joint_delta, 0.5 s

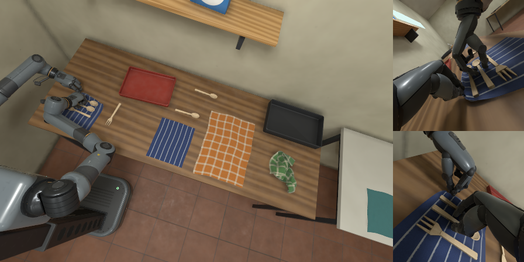R joints 44 8 -66 83 6 -85 83, 555 101 20, 0 0 -100, 99 -13 0, 16, tips 17 30 124, 25 63 125, 6 64 125, -13 40 66. L joints 50 34 -35 49 112 -79 -89, 632 143 30, -1 -38 -92, 3 92 -38, 0, tips 16 -41 124, 24 -48 124, 6 -45 124, -14 -43 56. Torso joints 706. Base. Camera 168 -585 1146, 35 -2 -94, 24 -96 11

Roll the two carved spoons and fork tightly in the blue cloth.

R524506522494524506468501t500500500i500499500m500500500r500500500 L501499500498500500499500t504474488i499514494m500510494r500501501 B500500500
